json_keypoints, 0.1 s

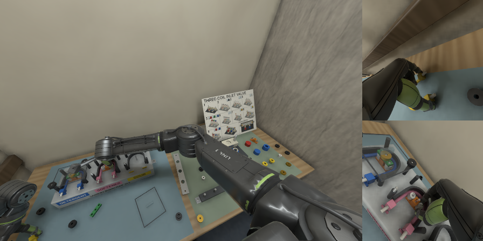R 542 162 924, 0 0 -100, 93 37 0, 5, tips 17 33 124, 15 60 126, 7 44 64, -10 42 57, -22 41 52. L 367 459 858, -15 -9 -99, 51 -86 0, 51, tips 15 -1 126, 15 -92 127, 6 -44 73, -10 -40 65, -21 -39 59. Base. Camera 104 -29 1454, 73 -30 -61, -37 -93 0
{"right": {"points": [541.6, 161.9, 1044.0, 530.6, 157.2, 923.9, 553.4, 166.4, 924.0], "thumb": [17.3, 32.7, 123.6], "index": [15.5, 60.1, 125.9], "middle": [6.7, 44.5, 63.6], "ring": [-10.1, 42.0, 56.8], "little": [-21.5, 41.3, 51.6]}, "left": {"points": [384.7, 469.3, 976.0, 385.2, 428.1, 857.8, 348.7, 489.3, 857.7], "thumb": [15.3, -1.5, 125.5], "index": [15.0, -91.8, 126.6], "middle": [6.2, -43.7, 73.4], "ring": [-10.2, -40.2, 65.3], "little": [-21.4, -38.8, 58.9]}, "base": [0.0, 0.0, 0.000]}

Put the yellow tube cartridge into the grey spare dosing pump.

{"right": {"points": [542.3, 161.3, 1058.6, 526.7, 154.7, 938.5, 558.4, 167.5, 938.6], "thumb": [15.3, 24.7, 123.6], "index": [14.4, 67.1, 124.9], "middle": [6.7, 43.5, 67.6], "ring": [-10.1, 40.0, 59.8], "little": [-21.5, 40.3, 54.6]}, "left": {"points": [384.9, 468.5, 975.4, 384.2, 429.5, 857.2, 350.5, 486.2, 857.2], "thumb": [15.3, -8.4, 126.5], "index": [15.0, -84.8, 127.6], "middle": [6.2, -43.7, 72.4], "ring": [-10.2, -40.2, 64.3], "little": [-21.4, -38.8, 57.9]}}
